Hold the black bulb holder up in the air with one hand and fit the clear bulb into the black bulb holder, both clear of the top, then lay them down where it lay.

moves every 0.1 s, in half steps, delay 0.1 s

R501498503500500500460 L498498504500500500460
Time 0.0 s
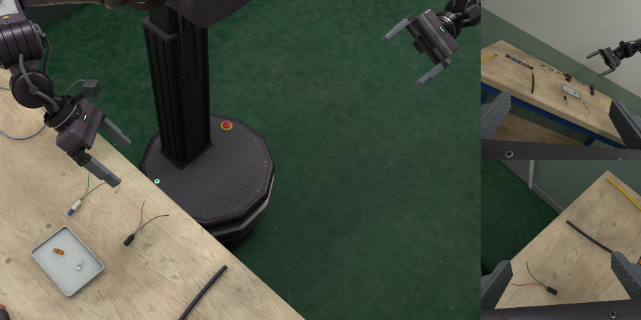C556 R448722396564573477500470405110e378689481 L591712459426507433438457565110e602705575

R499502502500504500460 L496500500502500501460
R496506500501508498460 L491504495507498504460
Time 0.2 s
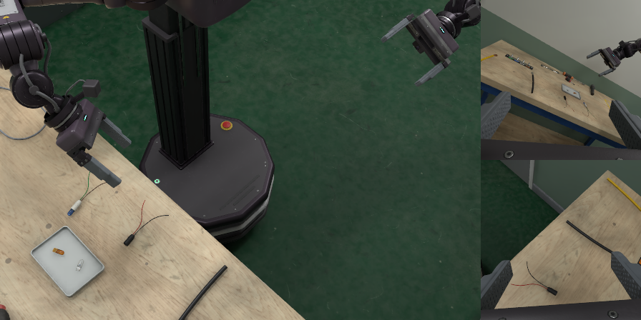C556 R448722396564573477499470404110e378689481 L591712459426507434438457565106e602705575

R490514497502516496500 L483510489515496510460
R485522494502526496460 L474516481522494514460
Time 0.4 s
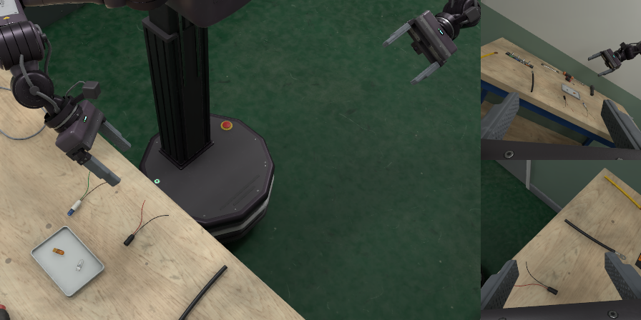C556 R447724396563573474493471404082e378690483 L589713457426508433438451562077e601706575

R482528492505532496460 L465522476525494516460
R481530489505534496462 L463522475528494520469
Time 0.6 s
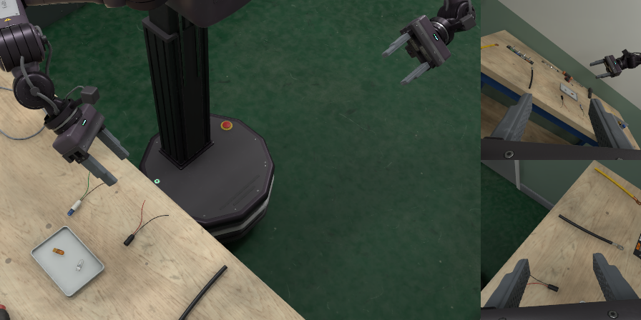C556 R445727395561572467481473406062e378692486 L586715454427510432440442555049e601709573

R481532489505534496500e504528525 L463524473530492521500
R482532490503534495500 L464522471529492518500
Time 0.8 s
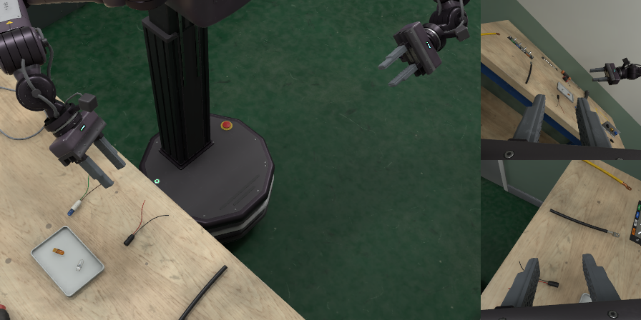C556 R443731393558572461469475408033e378695489 L582718451428512431444431546032e600712571

R481532489503534495500 L464522474529492518500
R480532491505534496500e503506520 L464522474528492520500
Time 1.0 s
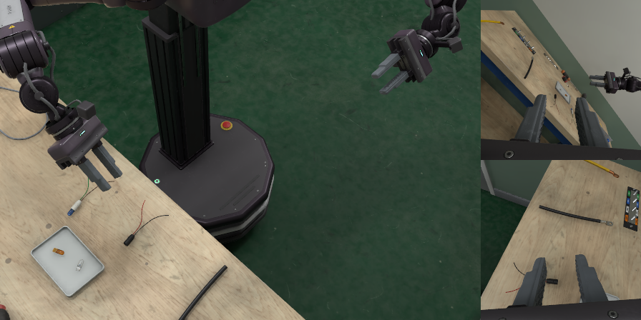C556 R441735391554571455456477413032e379698492 L578721447429515431448422536032e599714569

R482524490504530497500e495452518 L470518479524494515500
R486514492503520499500e491384513 L482510488515498510500e496504486
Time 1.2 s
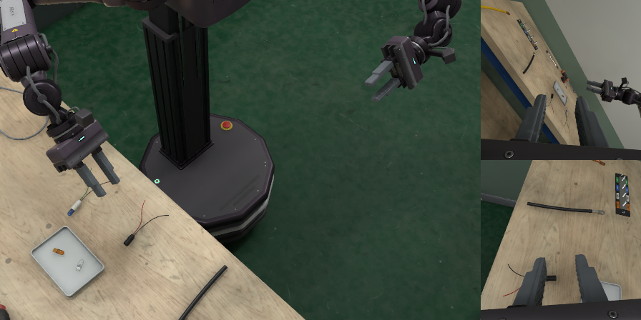C556 R439738390549571450446480418032e378693495 L574723445430517431453416527032e598716566

R492508498500512500500e500346500 L489506494508498507500e497506489
R500508504501508498500e514352487 L491506495507498504500e495508488
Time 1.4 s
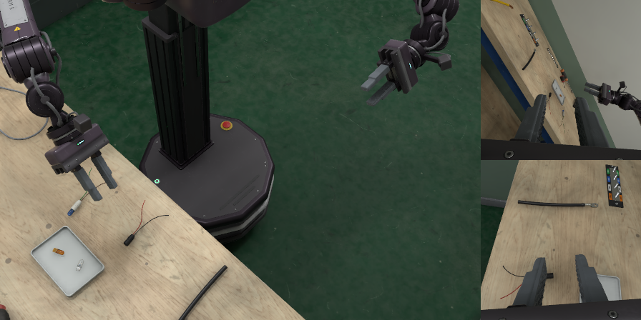C556 R438739389546572448442480421032e378677495 L573724443430517431455414524032e598716565

R500506504501506498500e512412486 L491504495509498505500
R496506503499508497500e507476492 L489506494509498505500
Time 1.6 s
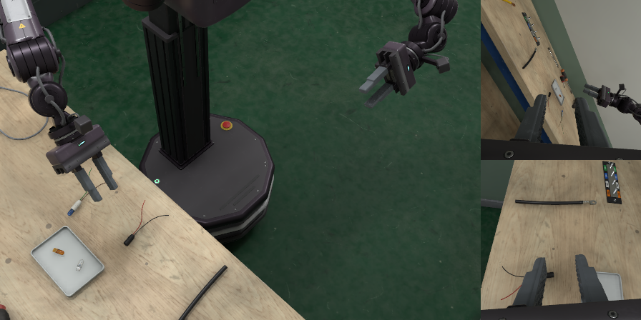C556 R438740389545572447440481422032e380666493 L572724443430518431457412521032e597717564

R493508501499510497500 L487506495509498505500
R489512499501514498500 L482508492511498508500
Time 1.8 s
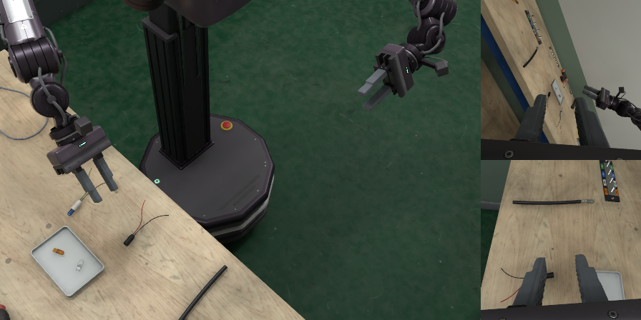C556 R437741389544572446436482425032e380666494 L571725442430519431458411517032e597717563

R485520494502524496500 L475514484520494513500
R484530491505532496500 L468522475527492517500
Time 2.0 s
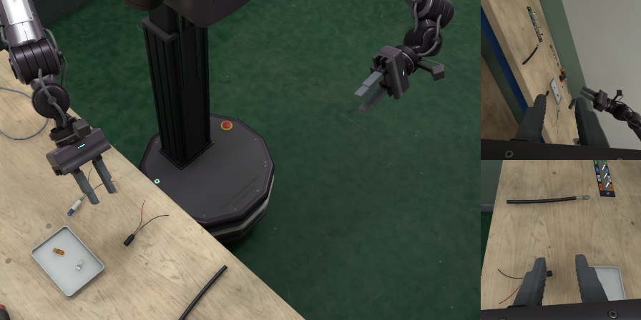C556 R435744388540572443430483431032e380667493 L568727440431521431463408510032e596719561

R482534490505534496500 L464522471528494520500
R481532489505534496500 L464522471530494521500
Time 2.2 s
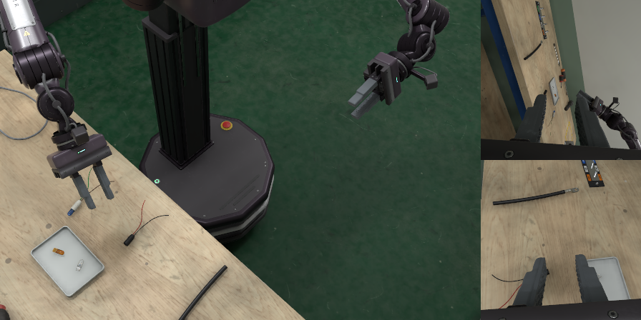C556 R434747387535572440423485438032e379668493 L565729437431522431468405502032e595719560

R480532491505536496500e495522479 L464522474531492519500
R482532492505536496500e494524481 L463522475529492518500
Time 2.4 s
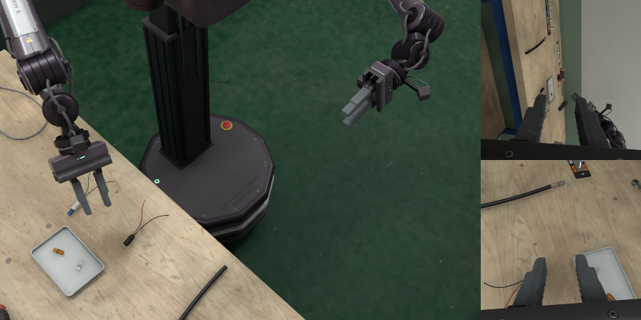C556 R432751385528573437415488448032e379669491 L561732433430525433476403490032e594721555

R482530492503534495500 L464522474529492518500
R480530491503534495500 L464522474531492519500
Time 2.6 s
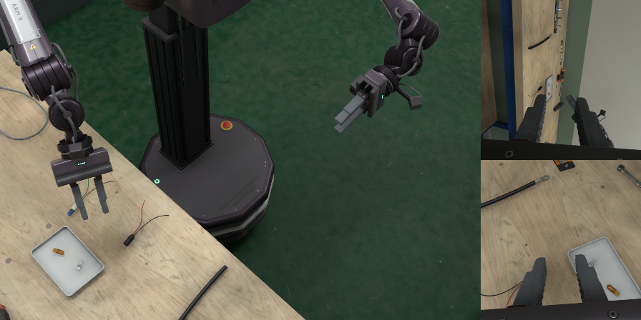C556 R430754384521573435409491460032e378672489 L557735430430527433483404478032e592722552

R481532489505534496500 L464522474528492520500
R481532489505534496500 L463524473528494520500
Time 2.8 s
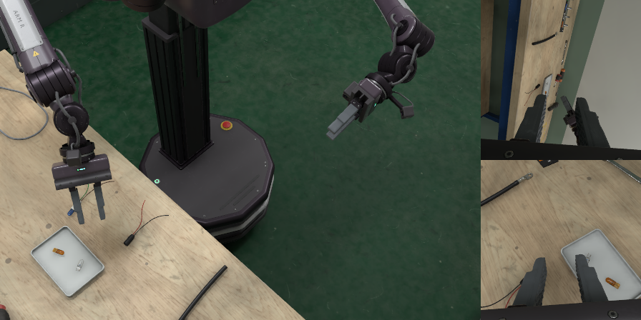C556 R427759382512574434403494475032e378674484 L552738426430530435494407464032e589724546

R482532492505536496500e500522463 L465522472531494519500
R480530491505536496500 L466520475529492518500
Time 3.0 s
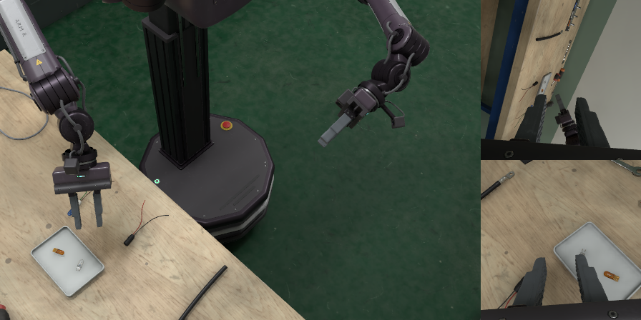C556 R425763381504575434401496489032e378677481 L548740422429532437502411454032e587724541

R480530491505534496500 L465520476527492517500
R482530492505534496500 L470518479524494515500
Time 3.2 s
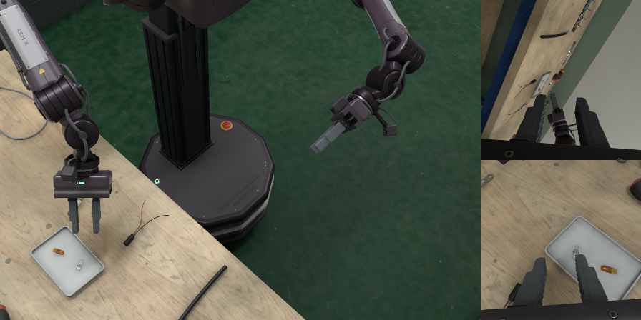C556 R423767380497577436400498502032e378678476 L544743419429534438509417444032e585724537

R483528493505532496500 L480510487517496511500
R485526494504528497500e506524460 L489508494509498505500
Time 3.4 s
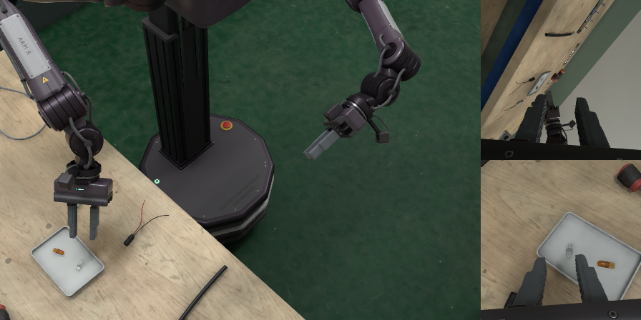C556 R421770379490578438401499514032e379680471 L542744417428534440514422439032e583724534

R490516497501520498500e506520473 L496502500504500502500
R496508500501512498500e503510479
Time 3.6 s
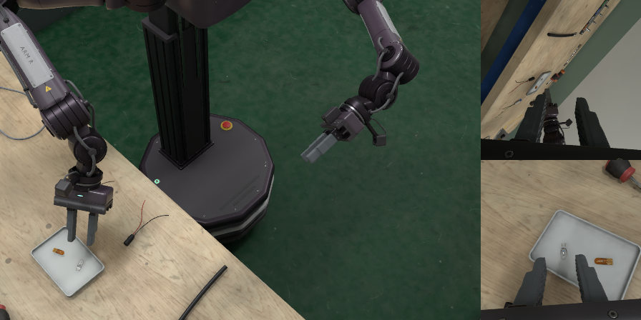C556 R420772378486578439403500523032e380682469 L541745417428535440515423438032e583724533

R496502503
hold
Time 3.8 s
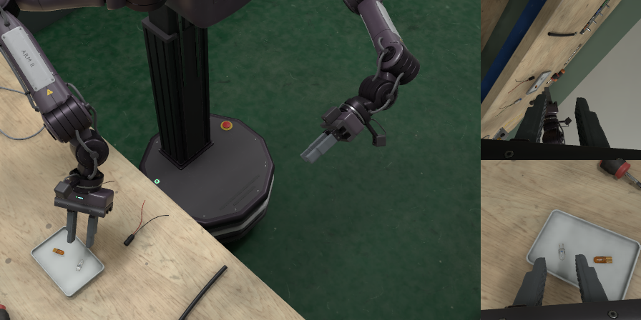C556 R419773378485579440403500525032e380683468 L541745417428535440515423438032e582724533

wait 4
R500496504 L500496504
L501496507
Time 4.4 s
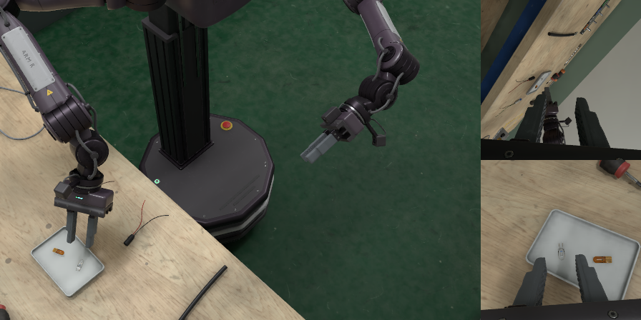C556 R419773378485579440403500525032e380683468 L541745417428535440514423438032e583724533

R500498504
hold
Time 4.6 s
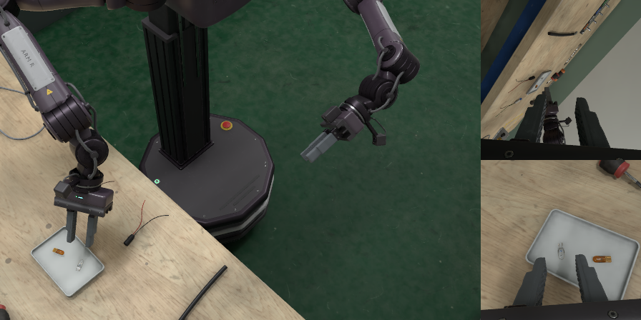C556 R419773378485579440403500525032e380683468 L541745417428535440514423438032e583724533

L499498502
R501498503500500500489
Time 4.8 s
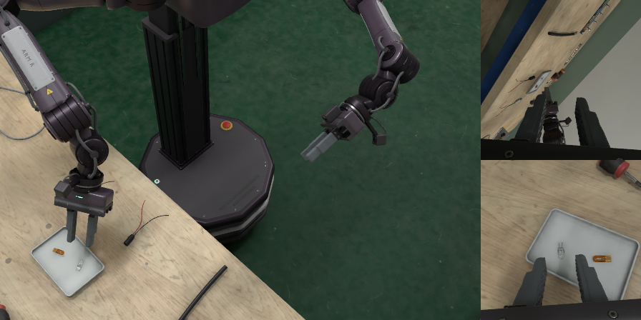C556 R419773378485579440403500525032e380682468 L541745417428535440515423438032e583724533

R498504495
R496510486
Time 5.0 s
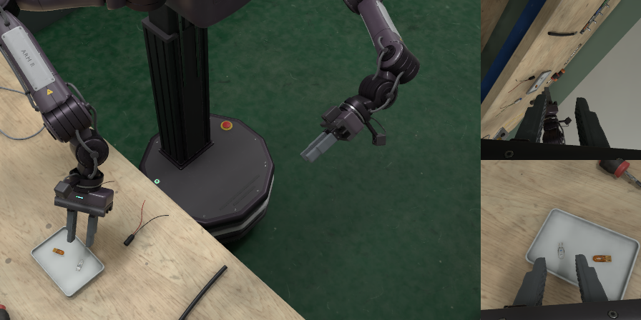C556 R419773377485579440403500525028e380683467 L541745417428535440515423438032e583724533

R493520476
R491530466
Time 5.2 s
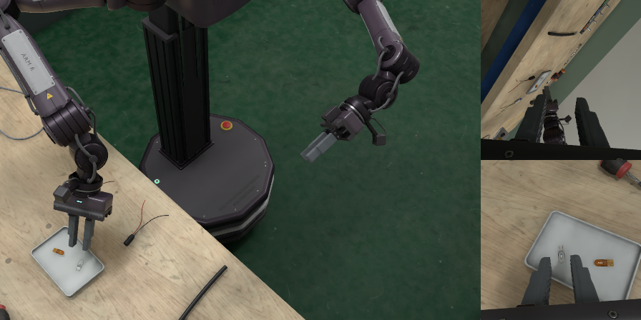C556 R419775375485579440403500525021e380683466 L541745417428535440515423438032e583724533

R491532467
R493530476
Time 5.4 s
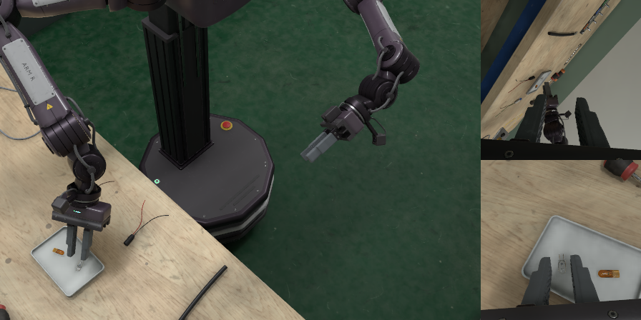C556 R418780370485579440403500525021e382683460 L541745417428535440515423438032e583724533

R494524485
R497518494
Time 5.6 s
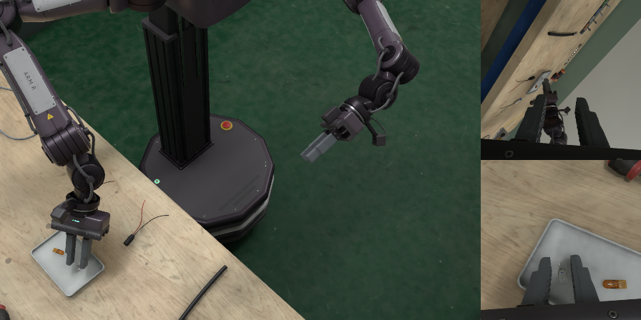C556 R417782368485579440403500525021e383684458 L541745417428535440514423438032e583724533

R499514502e505506487
R499508502e505506491
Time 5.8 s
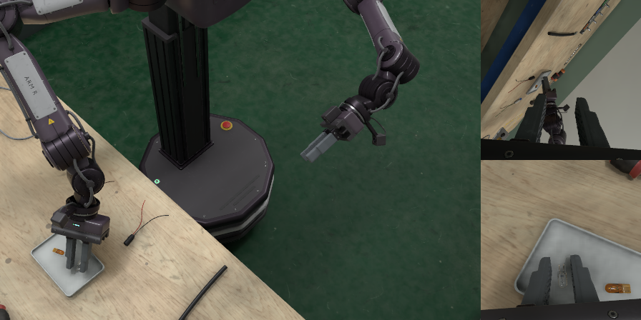C556 R417785368485579440403500525021e384684456 L541745417428535440515423438032e583724533

Re502502492
hold
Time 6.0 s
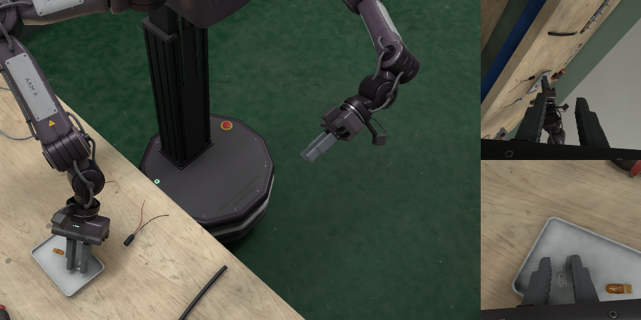C556 R417785368485579440403500525021e384684456 L541745417428535440515423438032e583724533

R501498503
hold
R501498503500500500492
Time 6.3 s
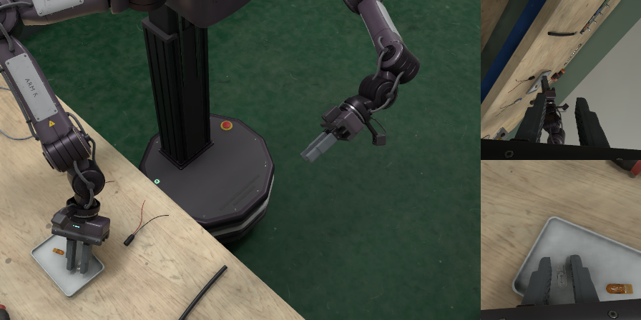C556 R417785368485579440403500525021e384684455 L541745417428535440515423438032e583724533

hold
hold
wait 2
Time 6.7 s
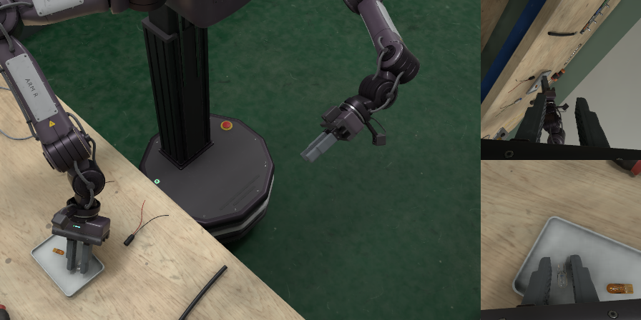C556 R417785368485579440403500525021e384684455 L541745417428535440515423438032e583724533

R501496503500500500495
hold
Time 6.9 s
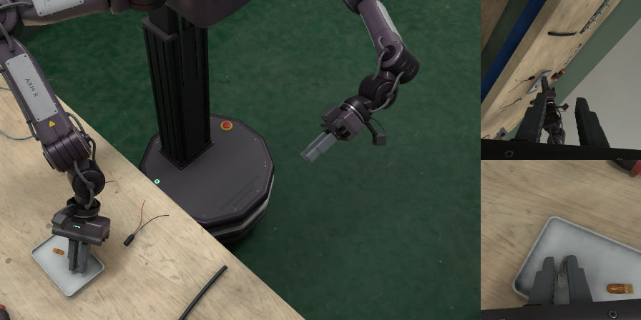C556 R417785368485579440403500525013e384684455 L541745417428535440515423438032e583724533

R498498504500500500497
R498498504
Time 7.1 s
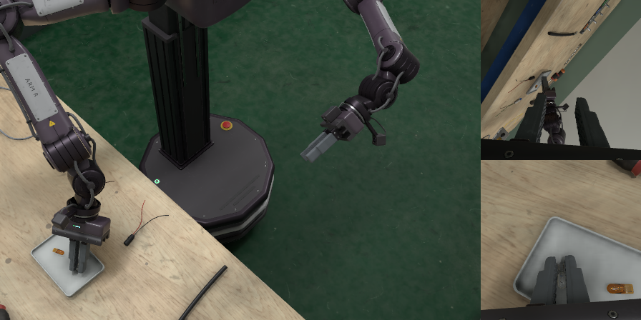C556 R417785368485579441403500525010e384684455 L541745417428535440515423438032e583724533

R499498502500500500497
R501498503500500500497
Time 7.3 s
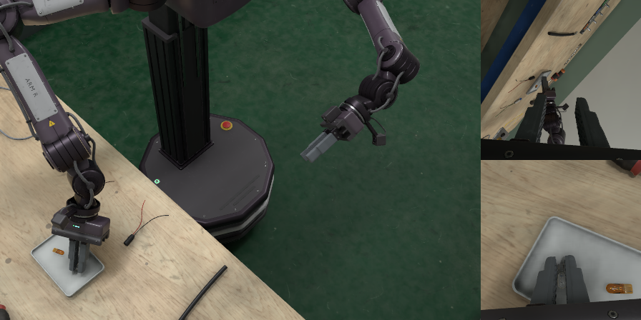C556 R417785368485579441403500525009e384684455 L541745417428535440515423438032e583724533

R501498503500500500497
R501498503500500500497
R501498503498500499497
R498496504498500499497
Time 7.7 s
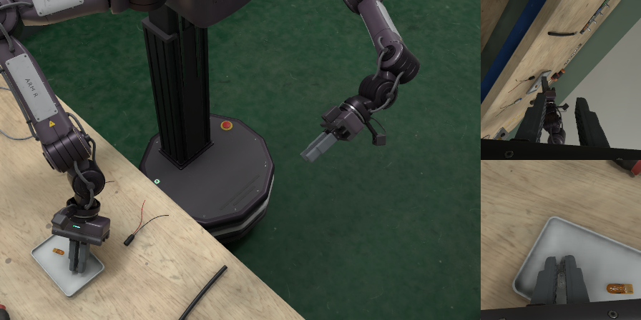C556 R417785368485579441403500525009e384684455 L541745417428535440515423438032e583724533

R498498504500500500497
R501498503500500500497
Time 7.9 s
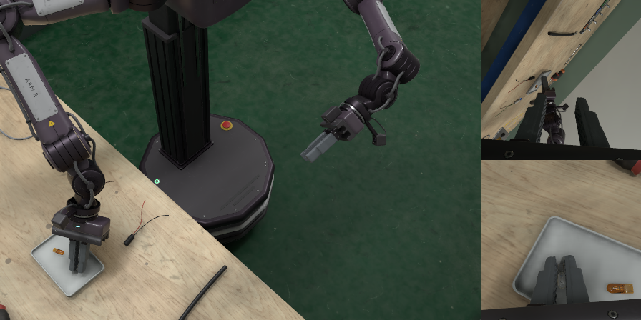C556 R417785368485579440403500525009e384684456 L541745417428535440515423438032e583724533

R501496503500500500497 L501498503500498500492
R501486503500500500497 L492500502501496503500
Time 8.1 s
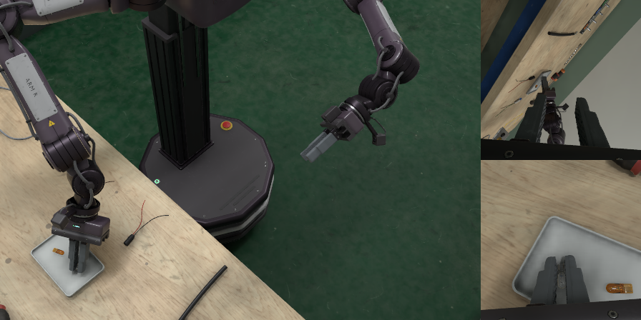C556 R417785368485579440403500525009e384684455 L541745417428535440514423438032e583724533

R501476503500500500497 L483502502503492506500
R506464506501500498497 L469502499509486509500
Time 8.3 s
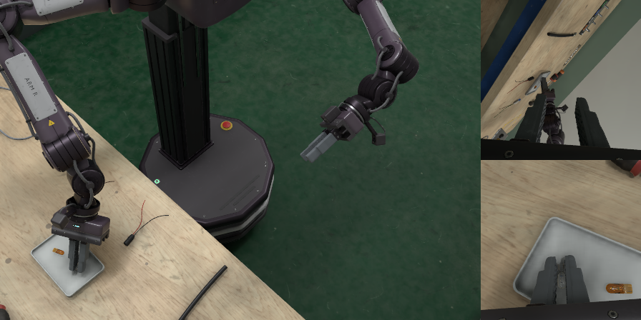C556 R417784368485579441403500525009e384684456 L541745417428534439516424438032e582725534

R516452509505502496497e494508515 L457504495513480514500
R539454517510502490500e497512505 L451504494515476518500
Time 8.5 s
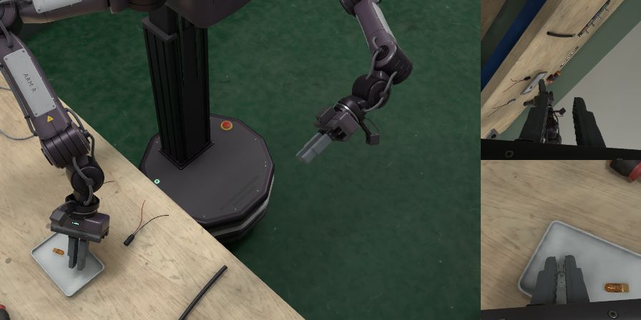C556 R418779368486580441403501525010e383684459 L536746416431534436524427436024e579730536

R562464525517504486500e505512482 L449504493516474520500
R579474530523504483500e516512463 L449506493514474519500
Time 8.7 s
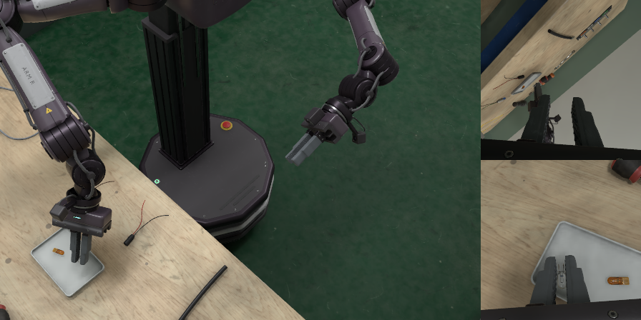C556 R421776369488582444403504525010e383685460 L532746415434533433532432434024e577733536

R590478531526506478500e522508453 L447508493515474518500
R593482535527506476500e524508452 L447508493517474519500
